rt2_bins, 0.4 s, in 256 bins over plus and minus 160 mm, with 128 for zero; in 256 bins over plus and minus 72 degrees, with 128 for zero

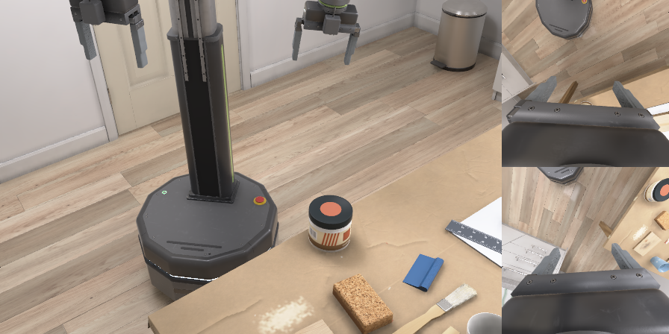R 599 73 429, 0 0 -100, 21 98 0, 100. L 289 422 291, -3 -16 -99, -20 97 -15, 110. Camera 1444 498 860, -78 -17 -61, -18 98 -5

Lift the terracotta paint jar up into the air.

0 132 125 126 128 128 102 23 145 135 125 111 135 149 0
